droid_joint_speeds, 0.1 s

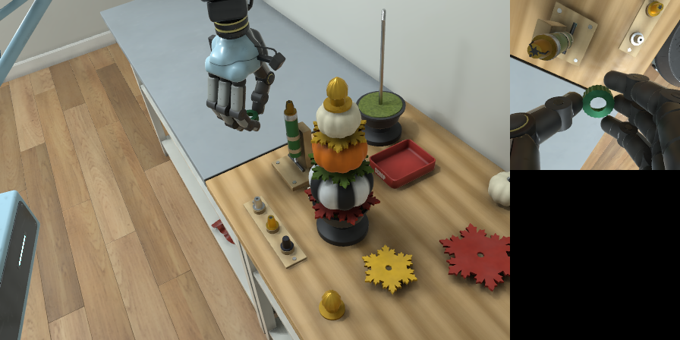R joints -7 47 50 104 -46 51 -139, 547 440 179, 0 0 -100, -80 -60 0, 33, tips 0 -26 175, 30 18 176, 0 31 179, -30 19 177. Torso joints 543. Camera 479 -327 730, 5 73 -68, 97 -21 -15

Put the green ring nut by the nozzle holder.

[-0.40, 0.04, -0.53, 0.32, -0.13, -0.61, 1.35, 0.88, 0.000, 0.000, 0.000, 0.000, 0.000, 0.000, 0.000, 0.000, 0.000, 0.000, 0.000, 0.000, 0.001]
